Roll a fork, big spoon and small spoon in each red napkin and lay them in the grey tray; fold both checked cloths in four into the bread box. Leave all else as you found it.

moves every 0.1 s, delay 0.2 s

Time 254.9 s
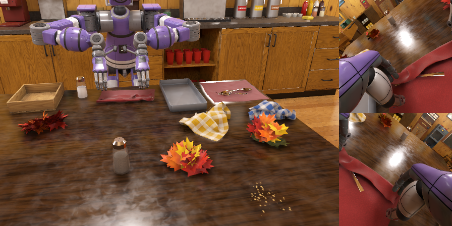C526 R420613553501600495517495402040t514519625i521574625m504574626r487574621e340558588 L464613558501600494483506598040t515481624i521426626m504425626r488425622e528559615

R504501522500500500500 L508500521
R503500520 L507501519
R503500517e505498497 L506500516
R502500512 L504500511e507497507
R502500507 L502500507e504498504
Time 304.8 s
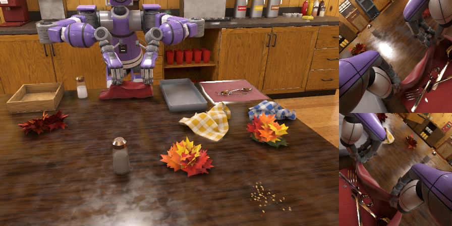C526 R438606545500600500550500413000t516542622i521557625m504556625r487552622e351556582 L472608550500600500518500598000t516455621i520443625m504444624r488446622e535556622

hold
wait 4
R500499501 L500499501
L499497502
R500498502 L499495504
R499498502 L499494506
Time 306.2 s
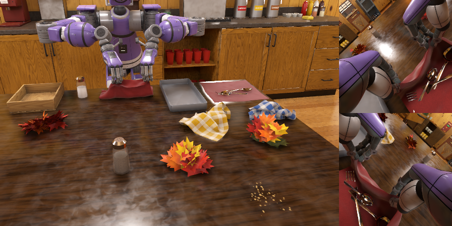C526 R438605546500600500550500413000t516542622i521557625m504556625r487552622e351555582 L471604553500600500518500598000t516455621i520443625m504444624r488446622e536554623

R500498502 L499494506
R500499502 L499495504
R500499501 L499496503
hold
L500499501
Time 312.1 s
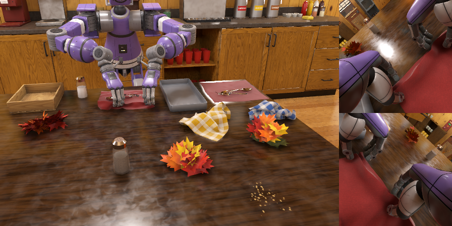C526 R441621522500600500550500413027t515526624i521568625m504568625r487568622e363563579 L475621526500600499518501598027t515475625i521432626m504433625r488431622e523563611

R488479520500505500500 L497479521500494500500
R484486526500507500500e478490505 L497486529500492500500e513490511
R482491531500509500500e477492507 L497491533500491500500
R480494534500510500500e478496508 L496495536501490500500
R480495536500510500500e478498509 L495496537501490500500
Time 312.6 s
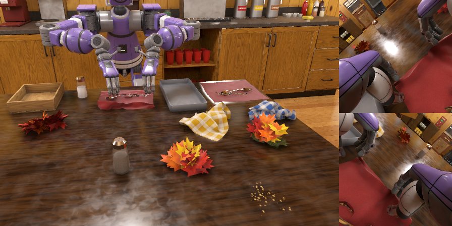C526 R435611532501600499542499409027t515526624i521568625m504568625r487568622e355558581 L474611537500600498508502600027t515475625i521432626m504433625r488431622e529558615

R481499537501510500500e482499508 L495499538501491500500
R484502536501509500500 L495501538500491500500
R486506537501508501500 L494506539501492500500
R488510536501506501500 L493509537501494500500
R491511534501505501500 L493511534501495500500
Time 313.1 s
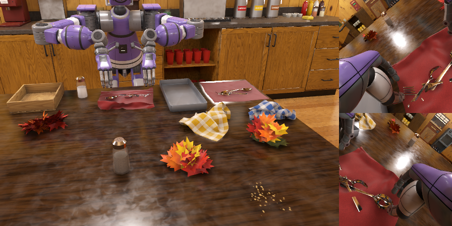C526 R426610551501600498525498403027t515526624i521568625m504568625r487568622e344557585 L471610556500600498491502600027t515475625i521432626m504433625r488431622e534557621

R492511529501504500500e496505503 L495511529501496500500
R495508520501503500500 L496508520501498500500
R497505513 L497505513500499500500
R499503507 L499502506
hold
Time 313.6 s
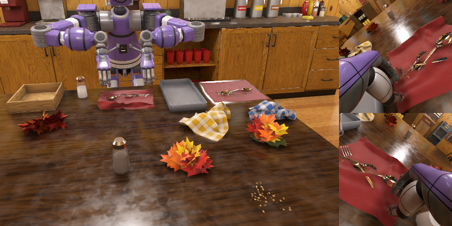C526 R422614565501600499518498402027t515526624i521568625m504568625r487568622e341561588 L469615571500600499484501599027t515475625i521432626m504433625r488431622e536561624

R500500500
hold
Rt500498500i500502500m500502500r500502500 L500501500t500501500i500498500m500498500r500499500
R500503500 L500503500r500498500e499498499
R499506500 L500506501m500498500
R497510501 L500509501
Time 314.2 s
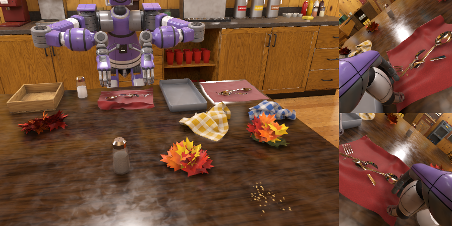C526 R421615566501600499518499402029t515525624i521569625m504569625r487569622e341561588 L469615572500600499483501599029t515475625i521431626m504432625r488431622e536562624

R496512501 L501513502
R496513502 L501513501
R496512501 L501512501
R497511501 L500511501
R499509500 L500509501
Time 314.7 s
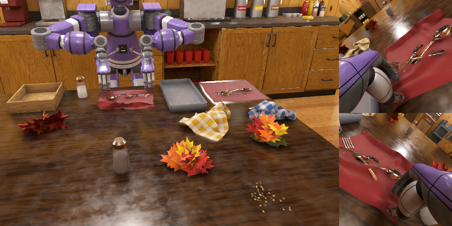C526 R420621567501600499518499402030t515524624i521570625m504570625r487570622e339564589 L469621573500600499483501599030t515476625i521430626m504430625r488429622e536564624

R500508500 L500508500
R500507500 L500507500
R500505500 L500505500
R500504500 L500503500
L500502500
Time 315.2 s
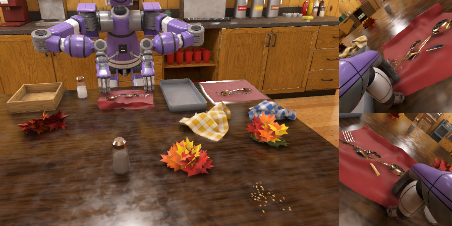C526 R419625567501600499518499402031t515524624i521570625m504570625r487570622e339567590 L469625573500600499483501599030t515476625i521430626m504430625r488429622e536567625

hold
Lt500501500
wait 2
R500502500 L500503500
Rt500499500
R500503500t500499501 Lt500501500
Rt500501500i500498500m500499500r500499500 Lt500500499i500502500r500503500
Rt501506500i500497500r500495500 Lt500499500m500502500r500502500
Rt501513497i500493499m500496499 Lt500496499i500503499r500505500
Rt502519495i500491497m500495498r500496500 Lt500492499i500505499r500505500
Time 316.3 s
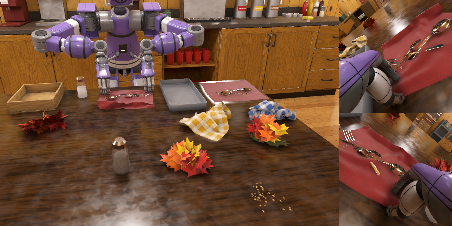C526 R419626567501600499518499402030t515525624i521569625m504569625r487569622e339567590 L469626573499600498483502599031t515476624i521431626m504430625r488431622e536567625

Rt502518495i500491498m500494499r500497500 L500504500t501487497i500507498m500503499r500505500
Rt501508498r500497500 Lt502481495i500510497m500505498
R500502500t500501500i500498500 Lr500502500
Rt499496502i500501501m500499501r500497500 Lt501493498i500505499r500502500
R500503500t499494502i500502501m500500501r500497500 L500502501t499502502i500500501m500501501r500502500
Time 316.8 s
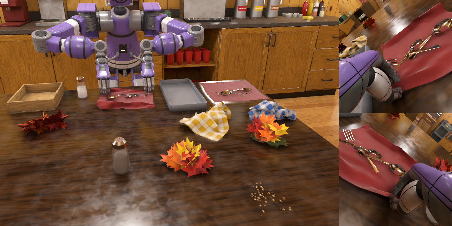C526 R419626567501600499518499402003t517543620i521559623m504562623r487563622e339568590 L469626573500600498483502599007t516460621i521441623m504436623r488437622e536567625

Rt499494502i500503501 Lt499506503i500498502m500500502r500502500
Rt499495502i500503501r500498500 L500503501t499507503r500502500
R500504501t499495502 L500504500m500500501r500503500
Ri500503501m500501501 Lr500503500
Rt500494502i500503501m500502501r500501500 L500504501t499505501i500497501r500501500
R500503501t499493502r500505500 Lt499506502i500496501r500497500
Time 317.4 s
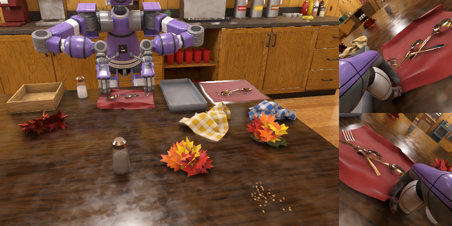C526 R419626567501600499518499402008t516538622i521560624m504562624r487559622e339568590 L469626573500600498483502599007t516462622i521442624m504438624r488440622e536567625

Rt499492503i500503502m500502502 Lt499507502i500495501m500499501r500495500
Rt500494502m500500501r500501500 L500503501t500505502i501497501m500501501r500497500
R499504500t500499500i500501500m500501500r500496500 Lt500502501i500499501m500499501r500503500
R499504500t501509497i500496498m500497499r500494500 Lt501495499i500504500m500501500
Rt501505499i500498499m500498500 Lt501488496i500508498m500503499
Rt501508498i500496499m500497500 Lt501490497i500506498r500502500
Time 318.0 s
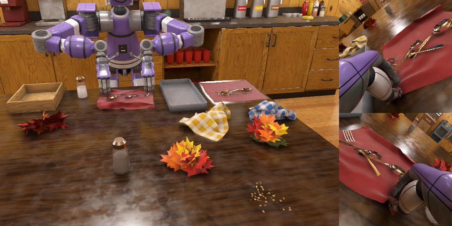C526 R419626567501600499518499402011t515535623i521561625m504562625r487562622e339568590 L469626573500600498483502599010t515464623i521439625m504438625r488439622e536567625

Rt501509497i500495499m500498500 Lt500496499r500502500
Rt501510497i500495499
Rt501510496i500494498m500498499 Lt500495498i500504499m500502500
Rt501511496i500493498m500497499 Lt501492497i500505498
Rt501511495i499492497m500496499r500499500 L500504500t501489495i500507497m500504499
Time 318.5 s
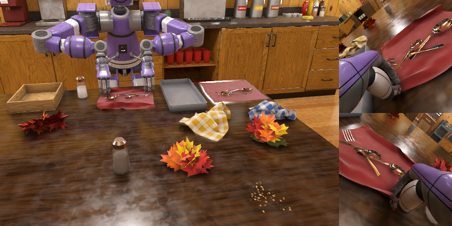C526 R419626567501600499518499402000t516543621i521558624m504559624r487557622e339568590 L469626573500600498483502599001t516458622i521443624m504440624r488443622e536567625

R500504501t501512495 Lt501488495i499508497
hold
L500503501
Lr500501500
R499503501 L501504501
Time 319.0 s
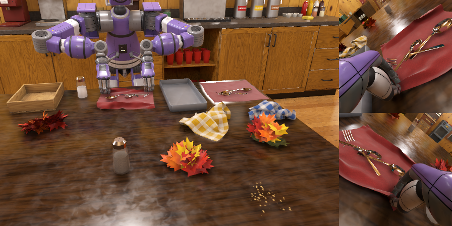C526 R419626567501600499518498402000t516544622i520558624m504558624r487556622e339568590 L469626573500600498483502599000t516457621i521444624m504441624r488444622e536568625

Rr500499500 Lt501488495i500509497
hold
Ri500491497
R500504500 Lm501503499
hold
Lr500501500
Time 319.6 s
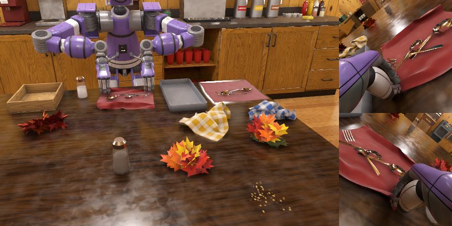C526 R419626567501600499518499402000t516544622i520558624m504558624r487555622e339568590 L469626573499600498483502599000t516457621i521444624m504442624r488445622e536568625

hold
hold
R500503500 L501503500
R500502500 L501501500502499499500
R500499499 L500499499
R500496498 L500496498
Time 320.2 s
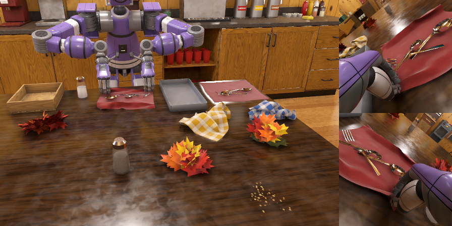C526 R419626567501600499518499402000t516544622i521558624m504558624r487555622e339568590 L469626573500600498483502599000t516457621i521444624m505442624r488445622e536568625

R500493497500501501500 L500493497t501487495
R500491497 L500491497501500500500
R501490496 L500491496
R501490494 L501491494
R501491492501500500500 L501491492i499510497
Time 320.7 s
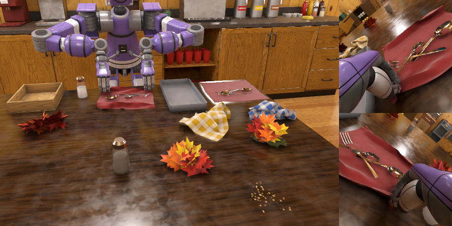C526 R419623566500600499517499401000t516544622i521558624m504558624r487555622e340566589 L469623572500600500483500598000t516456622i521443624m505442624r488445622e535566624

R501491491 L501491491m500504499
R501491490 L501491490
R501491489 L501491490t501487494i500511496r500501500
R501493488 L501493490t501486494
R501493487 L501494489
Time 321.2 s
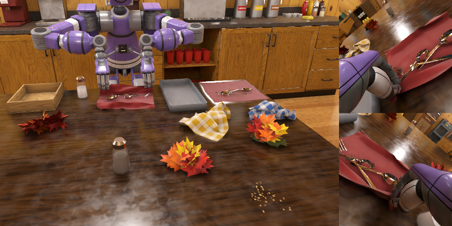C526 R420618561500600500517500401000t516544622i521558624m504558624r487555622e340564589 L469618567500600500483500598000t516457622i520444625m505443624r488446622e535564622

R501495488e502494498 L501496488
R502496487e501495498 L502496488m500504498
R502497487e502496498 L502497488
R502497486 L501498488
R502498486 L501499488
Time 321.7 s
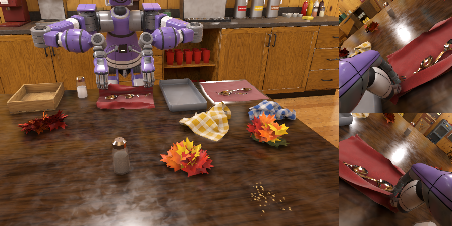C526 R420615555500600500517500401000t516544622i521558624m504558624r487555622e341561588 L470616561500600500483500598000t516457622i521444625m504443624r488446622e534562621

R502500486 L502500488e496496495
R501502487 L502501487
R501503487 L502503487
R502503487 L502504488
R502504486499500500500t501513495 L502505488
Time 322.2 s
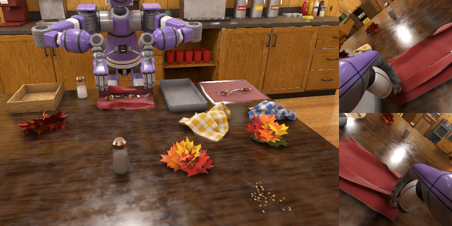C526 R421615548500600500517500401000t516544622i521558624m504558624r487555622e342561587 L471615555500600500483500598000t516457622i521444625m504443624r488446622e532561618

R502505487 L501505488
R501506488m501496499 L501505488
R501507489i500490497r500499500 L501506489
R501509489 L502508490
R501509490t501513494e505501498 L502508491
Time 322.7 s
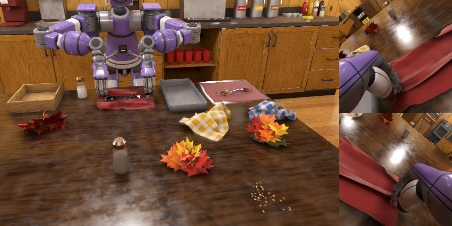C526 R422618541500600500517500401000t516544622i521558624m504558624r487555622e345562586 L472618548500600500483500598000t516457622i521444625m504443624r488446622e530562616

R501507492t501514494m500495498 L501507493
R501504495i499490496 L501504495
R500504497 L500503497
R500502498r500499500 L500501498
hold
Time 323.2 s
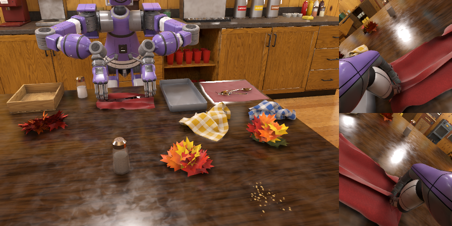C526 R423621537500600500517500401000t516544622i521558625m504557624r487554622e347563585 L472621545500600500483500598000t516457622i521444625m504443624r488446622e528564615

hold
hold
hold
hold
hold
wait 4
